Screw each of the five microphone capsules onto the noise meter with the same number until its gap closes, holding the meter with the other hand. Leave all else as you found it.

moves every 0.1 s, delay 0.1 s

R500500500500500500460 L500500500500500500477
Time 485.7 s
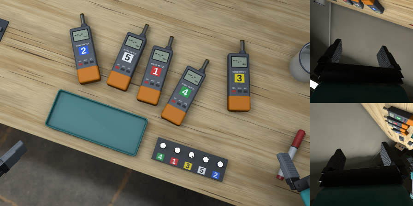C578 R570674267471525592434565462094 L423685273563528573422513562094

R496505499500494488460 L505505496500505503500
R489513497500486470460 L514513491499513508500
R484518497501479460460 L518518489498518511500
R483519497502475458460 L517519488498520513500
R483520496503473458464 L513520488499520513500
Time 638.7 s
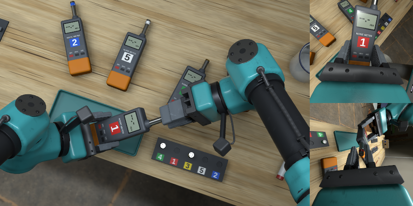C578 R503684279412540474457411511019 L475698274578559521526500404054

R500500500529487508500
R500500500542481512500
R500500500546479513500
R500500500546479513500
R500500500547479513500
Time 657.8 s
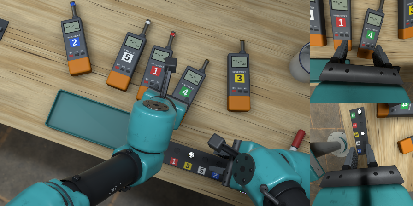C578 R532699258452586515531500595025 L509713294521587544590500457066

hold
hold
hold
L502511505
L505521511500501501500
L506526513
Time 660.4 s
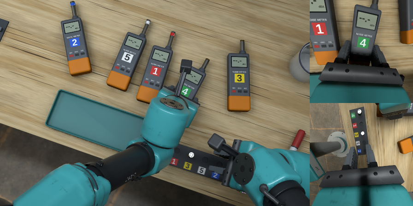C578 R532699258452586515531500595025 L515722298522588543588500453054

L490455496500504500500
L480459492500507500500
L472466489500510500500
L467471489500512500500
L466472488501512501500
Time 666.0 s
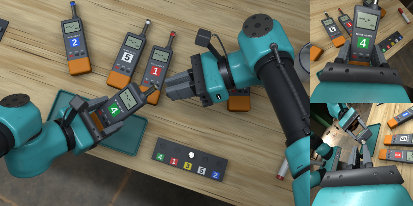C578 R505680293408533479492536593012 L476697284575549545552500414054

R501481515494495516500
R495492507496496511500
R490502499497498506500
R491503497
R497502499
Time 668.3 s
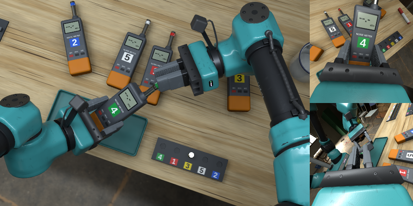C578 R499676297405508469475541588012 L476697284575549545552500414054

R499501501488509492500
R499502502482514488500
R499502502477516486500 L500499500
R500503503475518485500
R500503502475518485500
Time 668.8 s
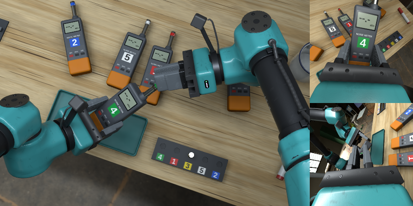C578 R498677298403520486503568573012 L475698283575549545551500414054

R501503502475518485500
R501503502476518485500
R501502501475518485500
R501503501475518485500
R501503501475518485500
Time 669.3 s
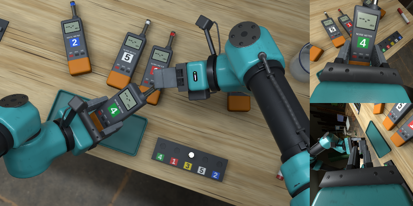C578 R499679299411545504544585527012 L475697283575548545551500414054

R502503500475518485500
R502502500475518484500
R502502500475518485500
R502502499475518485500
R502502498475518485500
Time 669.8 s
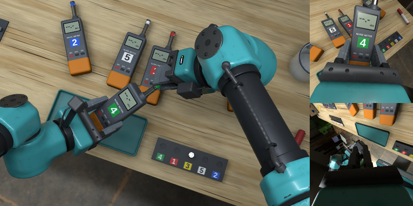C578 R500680299429571503567568471012 L476697284575548545552500414054

R502502498475518485500
R502502498475518485500
R501501498475518485500
R501501497475518485500 L500501500500500501500
R501500497475518485500
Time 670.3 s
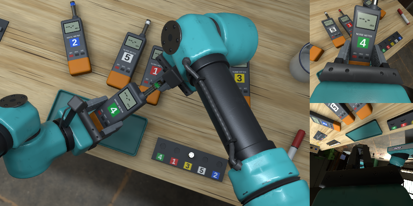C578 R501681298449585489564529429012 L475697284575548545552500414054

R501500497475518485500 L501501500
R501500496475518485500
R501499496476517486500
R500499498485510491500
hold
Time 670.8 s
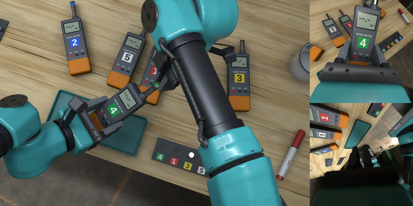C578 R502681296466586463537476410012 L475697284575548546552500415054

hold
hold
R500500499500500501515
hold
hold
hold
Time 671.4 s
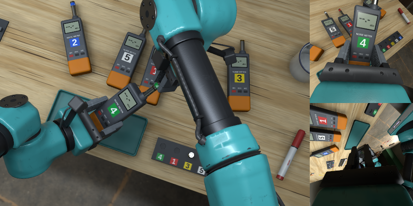C578 R502681296467586460534471410017 L475697283575548545552500414054

hold
hold
R499500502508494506500
R497501503522483518500
R497500503531476525500
R497499503533474527500
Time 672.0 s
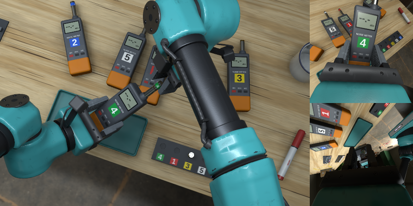C578 R501681297461586468547489412027 L476698284575549545552500414054

R496498503531474525500
R497498502530474524500
R497497501530473524500
R497497500530473523500
R497498500530472522500
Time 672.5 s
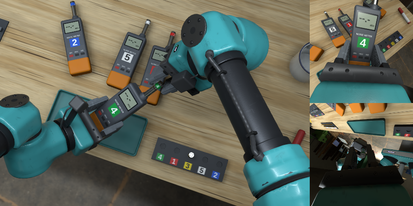C578 R500681298434574488569553451027 L476698284575549545552500414054

R498498499530471521500
R498497498531471521500
R498497498533469521500
R499498498536467521500
R499499497537467521500
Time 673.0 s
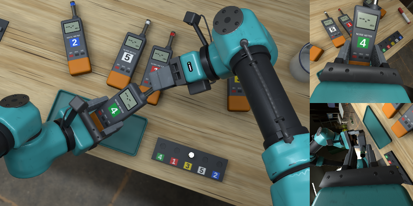C578 R498679297415548481540585535027 L476697284575549545552500414054

R500499497538467520500
R500500497540467519500
R500500497541468519500
R500500497542468519500
R501501498542470518500
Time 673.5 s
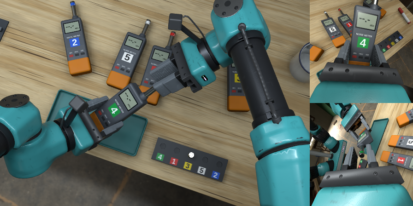C578 R498679296417539460480546587027 L476698284575549545552500414054

R501501499542472518500
R501502500543472519500
R500502500543474519500
R500501500542476519500
R500500500541477519500
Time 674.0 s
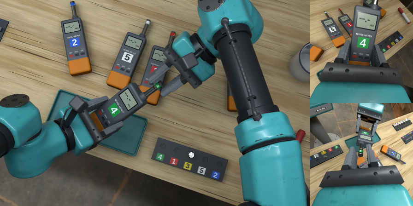C578 R499679295426547451433463565027 L476698284575549545552500414054

R501501501527485513500
R501500501
R500501500502499501500
hold
hold
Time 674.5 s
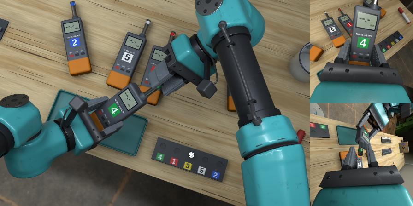C578 R499680295427553456435426519027 L476698284575549545552500414054

R501501500
R501502500499500500481
hold
hold
hold
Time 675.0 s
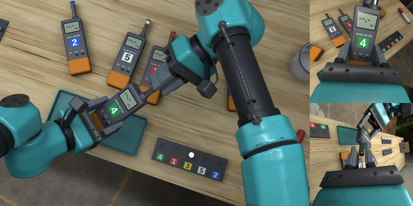C578 R499680295428552455435427520014 L476698284575549545552500414054

hold
hold
R500500500498502498496
R500500500484512490500
R500500500470522481500
R500500500464526478500
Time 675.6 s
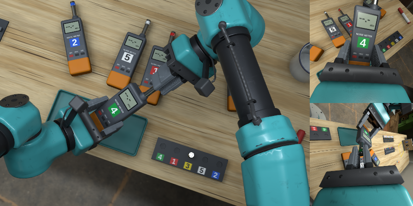C578 R499680295427552455432434532012 L476697284575548545552500414054

R500500500462528477500
R500500500462528477500
R500500500461528477500
R500500500462527477500
R500500500462528477500
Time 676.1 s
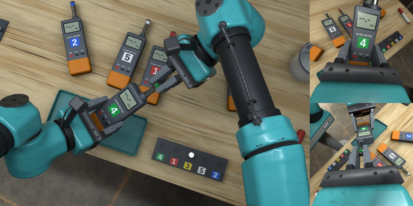C578 R499680295427552455451507587012 L476697284575548545552500414054

R499499500461528476500
R500500500461528476500
R500500500461528477500
R500500500461529477500
R500500501462528476500
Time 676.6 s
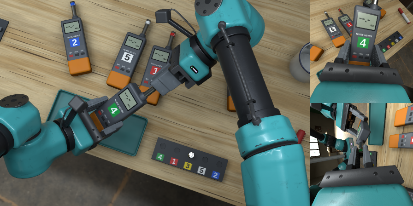C578 R499680295428552455507571571012 L475697284575548545552500414054

R500500501462528476500
R500500500462528477500
R500500500461529476500
R500500500461529476500
R500500500462528477500
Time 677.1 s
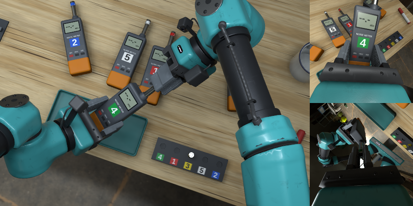C578 R499680295428552455562578492012 L476698284575548545552500414054

R500500500461528477500
R500500501462528477500
R500500501461529476500
R500500500462528476500
R500500500462528477500
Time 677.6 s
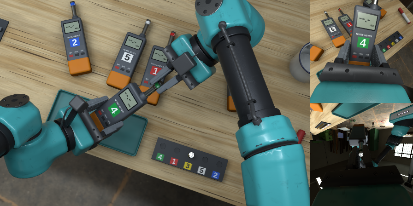C578 R499680295427552455556506417012 L476698284575549545552500414054

R500500500462528477500
R500500500462528477500
R500500500462528477500
R500500500462528477500
R500500500461528477500
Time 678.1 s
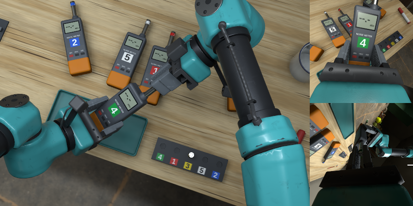C578 R499680295427552455496432427012 L476697284575548545551500414054

R500500500461528476500
R500500501472521482500
R500500500488509492500
hold
R500500500
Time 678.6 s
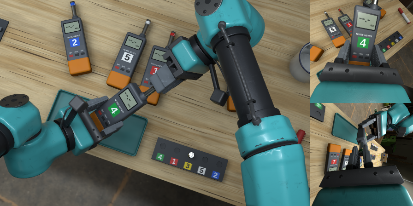C578 R499680295428552455450415482012 L476697284575548545552500414054

R500500500500500500510
R500500500500500500507
hold
R500500500510493506500
R500500500526482515500
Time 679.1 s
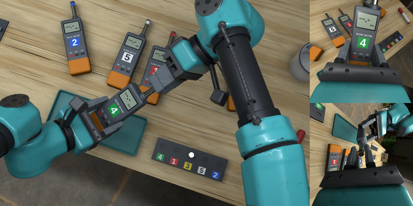C578 R499680295428552455450415482019 L476698284575549545552500414054

R500500500536474521500
R500500500538472523500
R500500500539471524500
R500500500539472524500
R500500500538473523500
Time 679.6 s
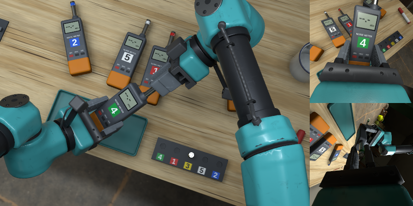C578 R499680295428553455502437422019 L476698284575549545552500414054

R500500500539472523500
R500500500539472523500
R500500500538472523500
R501500500538472523500
R500500500538472523500
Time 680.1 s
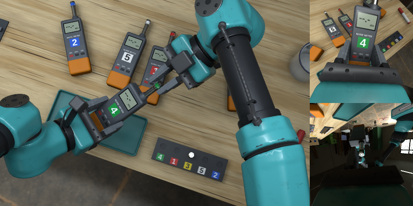C578 R499680295427553456559514420019 L476698284575549545552500414054

R500500500539471524500
R500500500539472524500
R500500500539472523500
R500500500539472523500
R500500500538472523500
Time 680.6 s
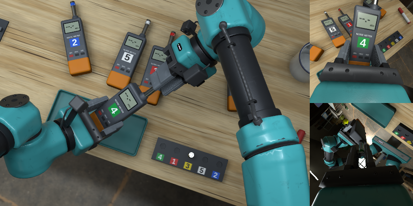C578 R499680295427552455562578491019 L476698284575549545552500414054

R500500500538472523500
R500500500539472523500
R500500500538472523500
R500500500538472523500
R500500500539472524500
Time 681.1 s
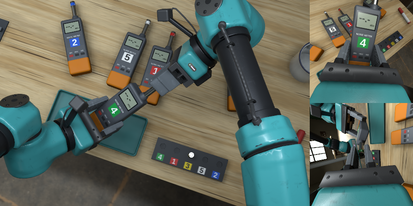C578 R499680295428552455509572569019 L476697284575549545552500414054

R500500500539472524500
R500500500539472523500
R500500500538472523500
R500500500538473523500
R500500500539472523500
